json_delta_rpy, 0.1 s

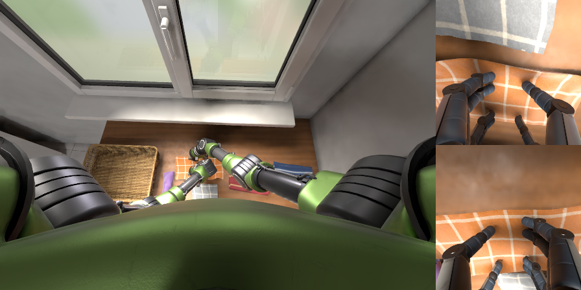R 385 121 21, -5 -2 -100, 4 -100 2, 44, tips 0 -31 145, 12 30 146, -12 30 146. L 290 117 21, 7 -2 -100, -4 100 -2, 44, tips 0 31 145, 12 -30 146, -12 -30 146. Base. Head 0 69. Camera 89 1 1054, 36 0 -93, 0 -100 0

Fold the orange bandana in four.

{"right": {"position": {"x": -0.1, "y": 0.8, "z": -1.5}}, "left": {"position": {"x": 0.2, "y": 0.1, "z": -1.4}, "grip": 0.36}}
